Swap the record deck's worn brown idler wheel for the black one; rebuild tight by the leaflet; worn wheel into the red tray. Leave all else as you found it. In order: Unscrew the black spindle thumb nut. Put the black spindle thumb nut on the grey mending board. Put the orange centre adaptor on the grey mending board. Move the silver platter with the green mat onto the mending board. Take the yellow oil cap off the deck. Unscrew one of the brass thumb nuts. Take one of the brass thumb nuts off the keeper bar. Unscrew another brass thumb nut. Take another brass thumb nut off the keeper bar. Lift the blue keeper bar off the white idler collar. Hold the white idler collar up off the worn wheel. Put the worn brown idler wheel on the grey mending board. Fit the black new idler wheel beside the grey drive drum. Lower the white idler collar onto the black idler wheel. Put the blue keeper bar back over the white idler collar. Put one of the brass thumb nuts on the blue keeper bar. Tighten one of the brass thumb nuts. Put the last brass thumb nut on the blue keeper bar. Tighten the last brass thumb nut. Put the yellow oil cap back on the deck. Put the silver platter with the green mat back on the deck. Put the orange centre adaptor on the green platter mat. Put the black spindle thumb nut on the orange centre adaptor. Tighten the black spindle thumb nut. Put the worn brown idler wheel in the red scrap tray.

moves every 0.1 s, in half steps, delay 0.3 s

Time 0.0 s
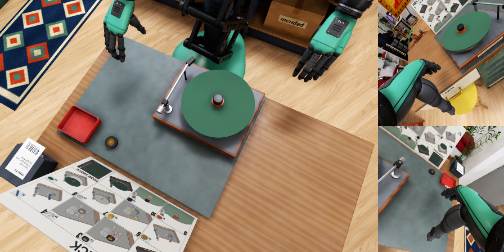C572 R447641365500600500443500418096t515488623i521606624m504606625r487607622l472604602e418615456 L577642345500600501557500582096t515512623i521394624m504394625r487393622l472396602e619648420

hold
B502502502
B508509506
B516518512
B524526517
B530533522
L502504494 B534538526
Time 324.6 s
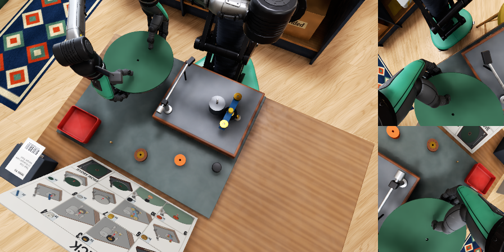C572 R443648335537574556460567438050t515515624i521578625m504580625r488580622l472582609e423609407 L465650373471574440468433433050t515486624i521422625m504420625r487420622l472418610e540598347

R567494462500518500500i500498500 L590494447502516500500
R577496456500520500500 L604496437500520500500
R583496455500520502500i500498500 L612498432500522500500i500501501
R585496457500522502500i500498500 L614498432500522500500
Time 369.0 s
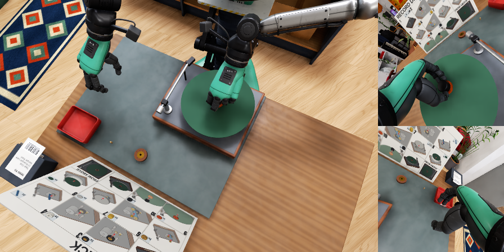C572 R434638332499600500438500422050t515515624i524579625m506579625r490540566l479539560e413600429 L513654322501600500547500588028t514477624i525436626m507434626r490457556l478458551e608582341

L500500502502412500500i499488499m500492499r500501502l500500503e414480491
L500500502502398500500t501502500i499489498r500502506l500501504
L498498502502392500500t501499501i500496500m500498500r500501504l501502506e400490497
L498500500502392500500r500501506
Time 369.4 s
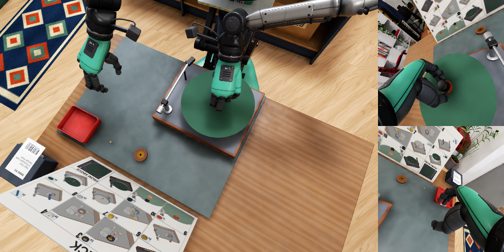C572 R434638332499600500438500422050t515515624i524579625m506579625r490540566l479539560e413600429 L513654322500600501502499600039t514482624i523429626m507427625r490458557l478458552e595579339

L500500500502392498500i501503500r500501505l500500502
L500500502502392498500t500499500r500501503l500500502e426504506
L500500502502390500500i500501500r500500502e432502510
L500500500502390500500r500500501l501501502
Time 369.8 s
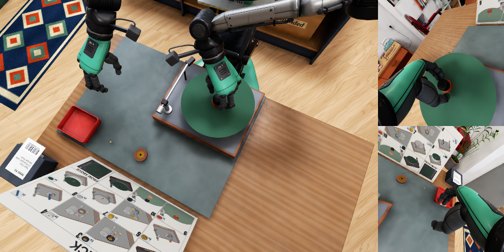C572 R434638332499600500438500422050t515515624i524579625m506579625r490540566l479539560e413600429 L513653322500600501432499573042t515482625i524425626m507425625r490459564l478460558e577579339

L500502500502392500500
L502502498502392500500e478526495
L502500498502392500500
L502500500502392502500
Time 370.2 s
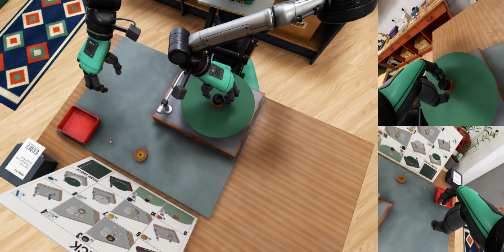C572 R434638332499600500438500422050t515515624i524579625m506579625r490540566l479539560e413600429 L513653323500600500400500503040t515481625i524426626m507425625r490460566l479461560e566582339

L502500500502392502500
L502500498502392502500
L502500498502392500500
L502500498500392500500
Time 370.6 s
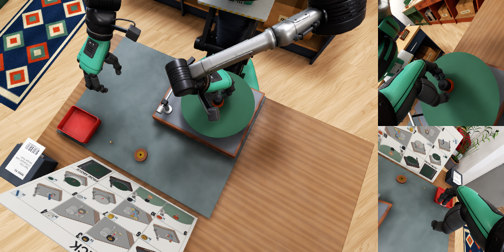C572 R434638332499600500438500422050t515515624i524579625m506579625r490540566l479539560e413600429 L513654323499600500426500432040t515481625i524426626m507425625r490460566l479461560e567586337

L502500500500392502500
L502498500500392504500
L502498500500392504500
L502498500502392502500e597478517
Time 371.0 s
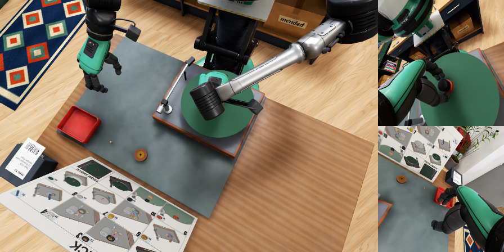C572 R434638332499600500438500422050t515515624i524579625m506579625r490540566l479539560e413600429 L513654323501600499494499400040t515481625i524426626m507425625r490460566l479461560e579588335

L500498500502390502500e599482523
L500498500500392502500e595492525
L500500502498394504500e591498529
L500500502498400504500e575496530
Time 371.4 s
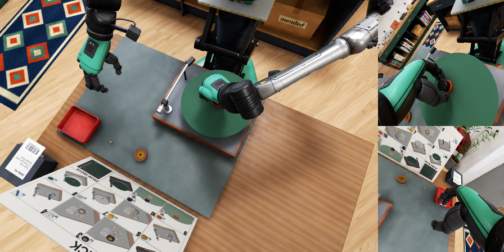C572 R434638332499600500438500422050t515515624i524579625m506579625r490540566l479539560e413599429 L513654322501600500566499425040t515481625i524426626m507425625r490460566l479461560e598584337

L498496502500434504500
L498494502500474504500
L500498502498496502500
hold
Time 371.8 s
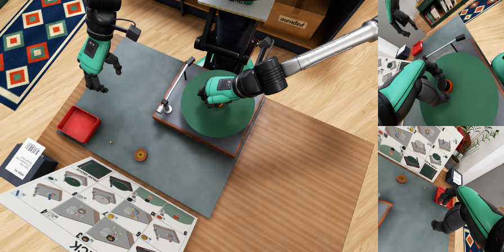C572 R434638332499600500438500422050t515515624i524579625m506579625r490540566l479539560e413600429 L513654322501600500598499481040t515481625i524426626m507425625r490460566l479461560e612583342

hold
Lt500497500i500503500m500502500
Lt500495500i500506500m500505500
Lt500495500m500505500
Lt500495500i500506500m500505500
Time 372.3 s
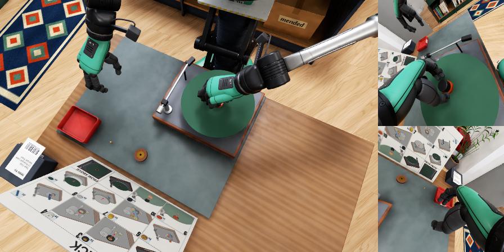C572 R434638332499600500438500422050t515515624i524579625m506579625r490540566l479539560e413600429 L513654322500600500599500483040t515481625i524426626m507425625r490460566l479461560e613583343

Lt500499500i500506500m500505500
Lt500501500i500506500m500505500
Li500501500m500505500
Lt500496499i500503499m500501499
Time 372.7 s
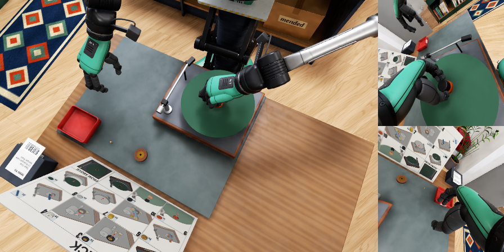C572 R434638332499600500438500422050t515515624i524579625m506579625r490540566l479539560e413600429 L513654323500600500599500483030t515476625i524432626m507431625r490460566l479461560e613583343

Lt501489498i499505499m500502499r500500499l500500499
Lt501487497i499506498m499503498r500500497l501500497
L500500500500504500500
L500500500500538498500i499507498m500505498r500500497l501500497
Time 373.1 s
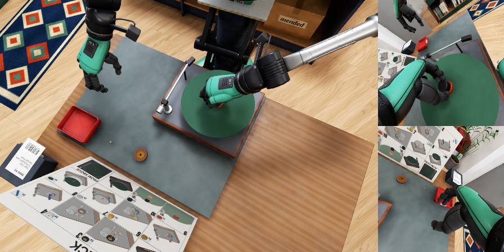C572 R434638332499600500438500422050t515515624i524579625m506579625r490540566l479539560e413600429 L513654323500600500599500483027t515476624i524435626m507434625r490460566l479461560e613583343

L500500500498578498500r500500497l501500497
L500500500500602498500t500489498
L500500500500608500500t500487497i499508498m500506498r500500497l500500498
L500500500500610500500t500486497l500500498
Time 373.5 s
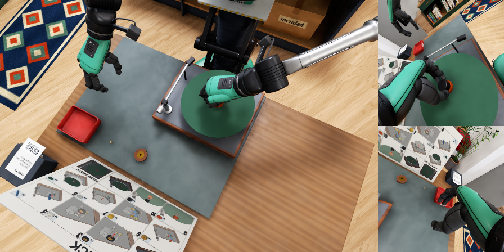C572 R434638332499600500438499422050t515515624i524579625m506579625r490540566l479539560e413600429 L513654323501600499591499458025t515475624i524435626m506434625r490460562l479461556e610587340

L500500500498610500500i499509498r500499497l500500498
L500500500498610498500l500499498
L500500500498610498500e400504495
L500500500498610496500m499507498r499499499
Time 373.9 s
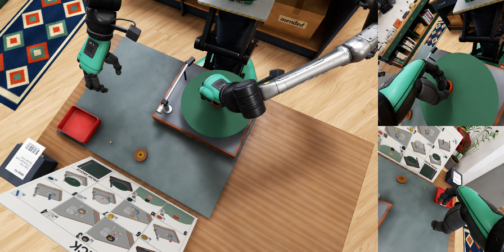C572 R434638332499600500438500422050t515515624i524579625m506579625r490540566l479539560e413600429 L513654323499600500535500406024t516474624i524436626m507434625r490460559l479461553e593593334

L500502500498610498500
L498502502496610498500t500486496r500499499l500499499e430486512
L496500502496610498500e441458522
L496500502496610498500e455450525
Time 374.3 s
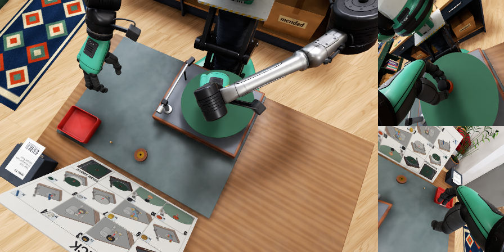C572 R434638332499600500438500422050t515515624i524579625m506579625r490540566l479539560e413599429 L513654322499600500468500405024t515474624i525436626m506435625r490459557l479460552e579594333

L498498500496610498500m500505498r499499499l500499500
L498500500496610498500
L498498500496610500500
L498498502496610500500
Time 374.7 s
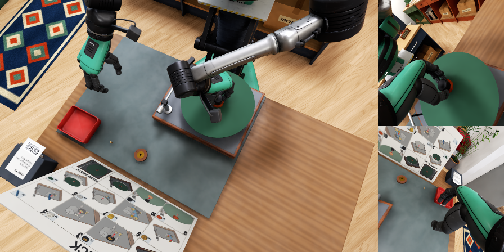C572 R434638332499600500438500422050t515515624i524579625m506579625r490540566l479539560e413600429 L513654322499600501407500464024t517474624i525436626m506435625r490458556l478459551e566587337

L498498502496610500500t498486497i498509497r500499500
L496498502496610500500
L496498502498610500500
L498498502498610500500e572476504
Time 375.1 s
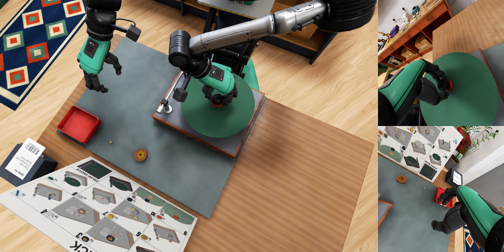C572 R434638332499600500438500422050t515515624i524579625m506579625r490540566l479539560e413600429 L513654322500600501408500540024t516474624i525435626m506435625r489457556l478458551e571582338

L498496502498610502500
L498496502496610502500
L498496502496610502500
L500496502498610502500e608516513
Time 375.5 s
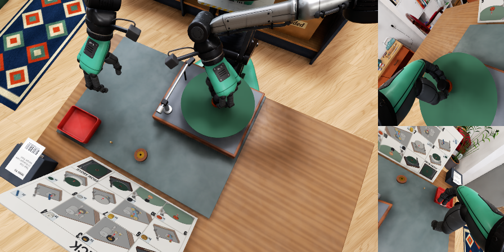C572 R434638332499600500438500422050t515515624i524579625m506579625r490540566l479539560e413599429 L513654322501600501462499593024t514473624i524435626m506434625r490457556l478458551e584578339

L500496500498606502500
L500496500498570502500
L500496500498530502500
hold
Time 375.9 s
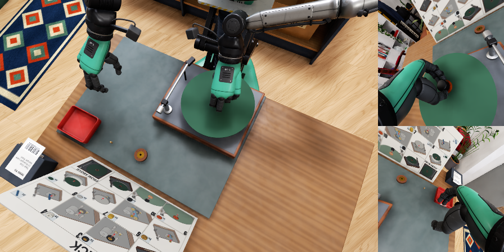C572 R434638332499600500438500422050t515515624i524579625m506579625r490540566l479539560e413599429 L513654322501600501538499593024t514474624i524436626m506434625r490457556l478458551e605581340

hold
L500496500500498500500t501489497i499507498m501505498
L500496500500494500500t500496499i499503499m500502499
L498496502500484500500t500501500i500499500m500499500
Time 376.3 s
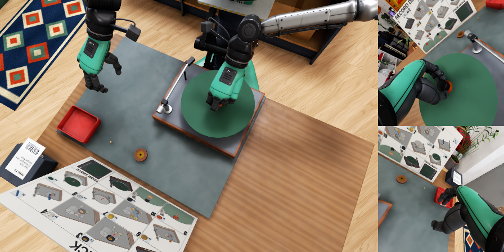C572 R434638332499600500438500422050t515515624i524579625m506579625r490540566l479539560e413600429 L513654322501600500550500587024t514474624i524436625m506434625r490457556l478458551e609583341

L498496502500472500500
L500498502500452500500t500501500i500498500m500498500
L500500502502432500500t501502500i500498500m500498500e436478492
L500500502502412500500t501505500i500494500m500495500r500501501l500500501
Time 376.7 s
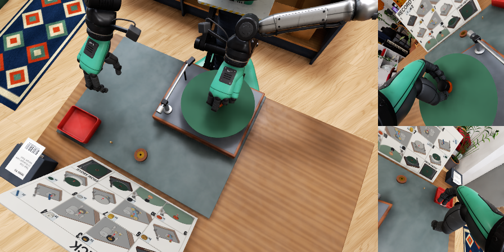C572 R434638332499600500438500422050t515515624i524579625m506579625r490540566l479539560e413599429 L513654322501600500540500592028t513476625i524435626m506433625r490457556l478458551e606582340

L500500500502400500500i499491500m500493500r500502503l501502503
L500500500502394500500i499493500m500495500r500501503l501503504
L500502502502392498500t501501500i500497500m500498500r500501506l500501504e404500499
L500500502502390498500r500501505l500500503
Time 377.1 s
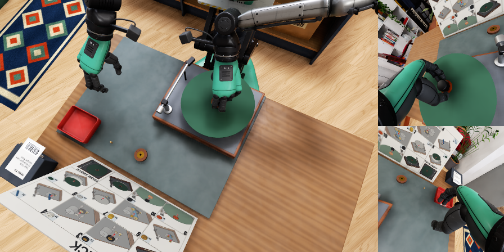C572 R434638332499600500438500422050t515515624i524579625m506579625r490540566l479539560e413600429 L513654322500600501492499600035t514479625i524430626m506429625r490458557l478458552e595579339

L500502502502390498500r500500503l500500503e420502509
L500502502502390500500r500500502e436502510
L500500500502392500500r500500502
L502500500502392500500l501500501
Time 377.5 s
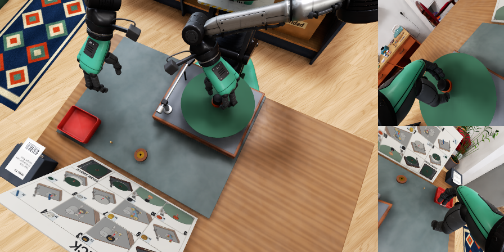C572 R434638332499600500438500422050t515515624i524579625m506579625r490540566l479539560e413600429 L513654322499600500425499566041t515481625i524425626m506425625r490459563l478460556e577579338

L502502500502392500500l501500501
L502502498502392500500r500501501e492526492
L502500498502392502500l500501501
L502500500502392502500
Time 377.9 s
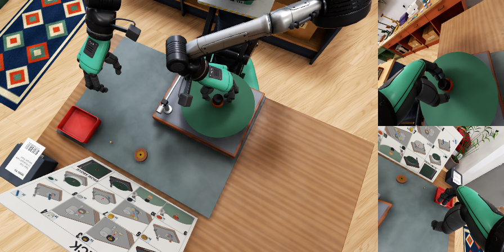C572 R434638332499600500438500422050t515515624i524579625m506579625r490540566l479539560e413600429 L513654323500600500401500484041t515481625i524425626m506425625r490459565l479460558e565584339

L502500500502392502500
L502500498502392502500
L502500498502392502500
L502500500502392502500
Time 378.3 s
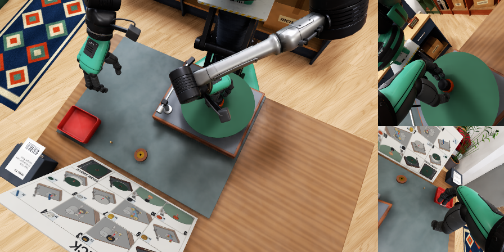C572 R434638332499600500438500422050t515515624i524579625m506579625r490540566l479539560e413599429 L513654323500600500441499420041t515481625i524425626m506425625r490460566l478461559e569588336

L502498500502392502500
L502498500500392502500
L502498500500392502500e597476517
L502500500500390502500
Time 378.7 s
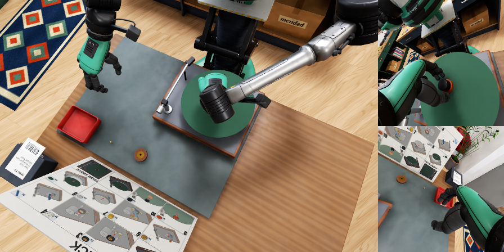C572 R434638332499600500438500422050t515515624i524579625m506579625r490540566l479539560e413599429 L513654322500600500514500401041t515481625i524425626m506425625r490460566l478461559e584588334

L502500500500390502500e593486527
L502500502500392504500e595500529
L500498502500400504500
L498494502498436504500
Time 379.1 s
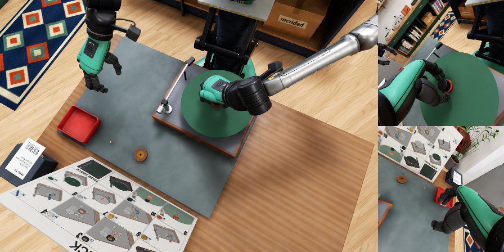C572 R434638332499600500438500422050t515515624i524579625m506579625r490540566l479539560e413600429 L513654322502600500580498440041t515481625i524425626m506425625r490460566l478461559e603584339

Le516490511
L498500502498496502500
hold
hold
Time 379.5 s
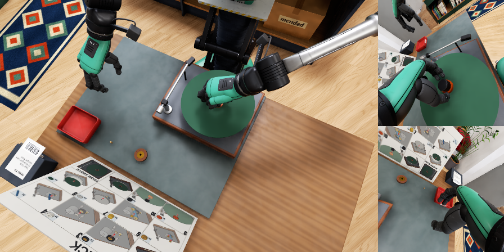C572 R434638333499600500438500422050t515515624i524579625m506579625r490540566l479539560e413599429 L513654322501600500599499483041t515481625i524425626m506425625r490460566l478461559e612581343

hold
hold
Lt500495500i500506500m500505500
hold
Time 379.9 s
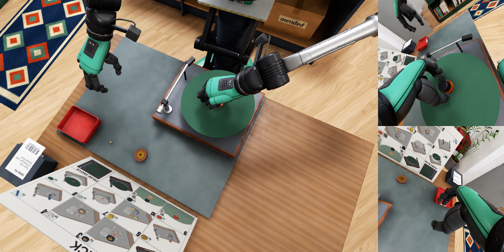C572 R434638332499600500438500422050t515515624i524579625m506579625r490540566l479539560e413600429 L513654322500600500599500484041t515481625i524425626m506425625r490460566l478461559e612582343

Lt500495500i500507500m500505500
Lt500499500i500507500m500505500
Lt500501500i500507500m500505500
Lt500501500i500507500m500505500
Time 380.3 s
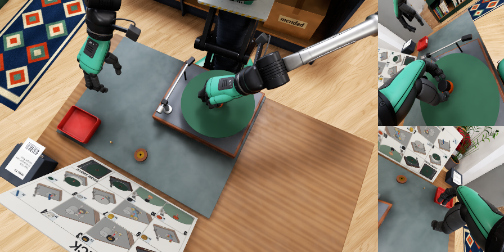C572 R434638332499600500438500422050t515515624i524579625m506579625r490540566l479539560e413600429 L513654322500600500599500483032t515477625i524431626m506430625r490460566l478461559e612582343

Li499502499m500505500
Lm500505500
Lt500497500i499505499m500501500
Lt501486497i499510498m500504498r500499499l501499499
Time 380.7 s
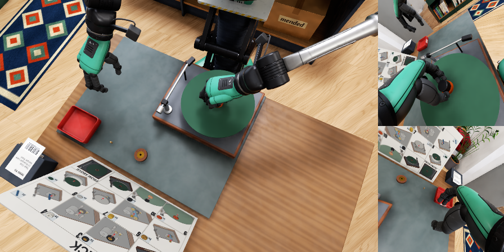C572 R434638332499600500438500422050t515515624i524579625m506579625r490540566l479539560e413600429 L513654322500600500599500483028t515478625i525436627m506435625r490460566l478461559e612582343

Lt502476493i498515496m500510495r500500497l501499497
Lt503470490i497518493m500514493
L502498500500524498500r500500497l501500497
L502498500498566498500i497519493r500500497
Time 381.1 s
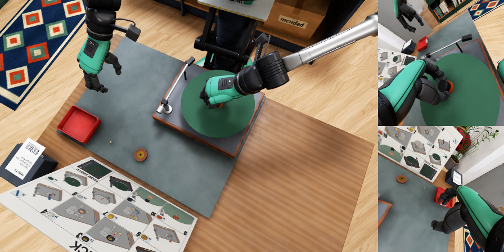C572 R434638332499600500438500422050t515515624i524579625m506579625r490540566l479539560e413600429 L513654322500600500599500483025t515476625i524437626m506437625r490460566l479461559e612582343

L504498500498598498500r500500497l500500498
L504498500500612500500r500500497l500500498
L504498500500614498500
L502498500498614498500r500499497l500499498
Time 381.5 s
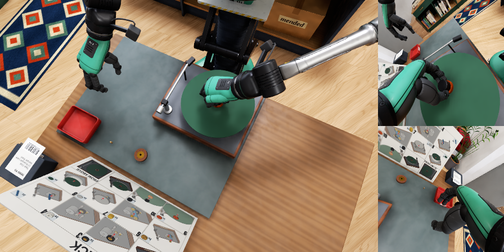C572 R434638332499600500437500422050t515515624i524579625m506579625r490540566l479539560e413600429 L513654323500600499585499447023t515475624i525437626m507437625r490460561l479460555e607588339

L502498500498614500500e395508485
L502498500498614500500
L502498500498614498500r500499498l500499499
L502498500498614498500
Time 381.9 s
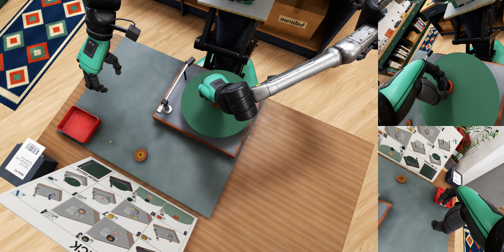C572 R434638332499600500438500422050t515515624i524579625m506579625r490540566l479539560e413600429 L513654323500600499530500405023t514475624i526438626m507437625r490460558l479460553e593592334

L500498500498612498500e430492512
L500498500496612498500t505472490r500498499l500499499e443466520
L498498500496614500500e453446528
L498498500498614500500
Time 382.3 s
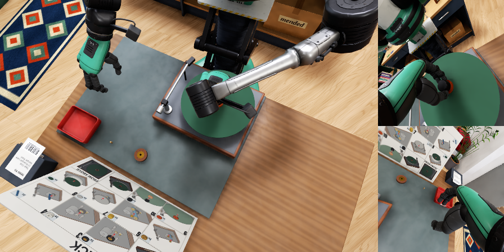C572 R434638332499600500438500422050t515515624i524579625m506579625r490540566l479539560e413600429 L513654323499600501444500417022t514475624i526438626m507437625r490459556l478459552e572593334

L496496500498614498500e489464516
L496496500498614500500
L496496500498614500500
L494496502498614502500t504472491i495520493m499513495
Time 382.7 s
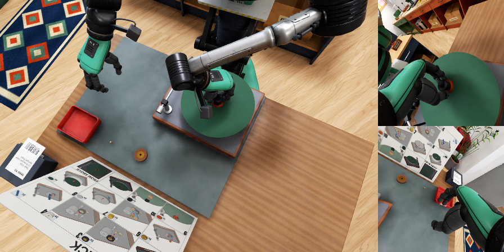C572 R434638332499600500438500422050t515515624i524579625m506579625r490540566l479539560e413600429 L514654323500600501402500482022t516475624i526437626m507437625r490457556l478458551e566585338

L494496502498614502500
L494494502498614502500
L494496502498614500500
L494496504498614500500
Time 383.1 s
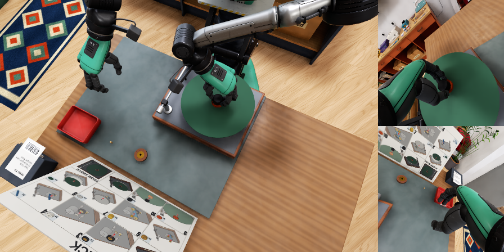C572 R434638332499600500438500422050t515515624i524579625m506579625r490540566l479539560e413600429 L514654322500600501418500558023t516474624i525437626m507437625r490457556l478458551e573579339

L494494504498614502500
L494494504500614502500e608510509
L494494506500616502500
L496494506498616502500
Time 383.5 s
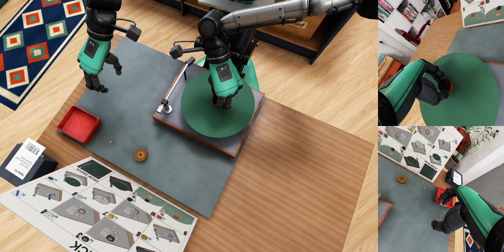C572 R434638332499600500438500422050t515515624i524579625m506579625r490540566l479539560e413600429 L514654322501600500484500599023t516475624i524437626m507437625r490457556l478458551e590578339

L496494508498592502500e581528515
L496494508498548502500
Lt497472490m499510495
hold
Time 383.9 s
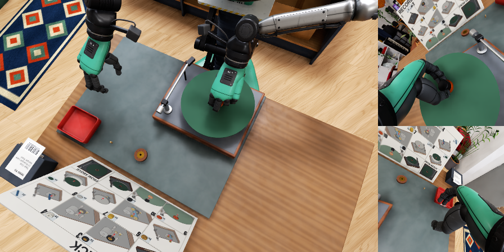C572 R434638332499600500438500422050t515515624i524579625m506579625r490540566l479539560e413600429 L514655322501600500551499586023t520475625i524436627m506439625r490457556l478458551e607582341

hold
L496494508500518500500
L496494508500534500500t496472490i497522491
L498494508500542500500
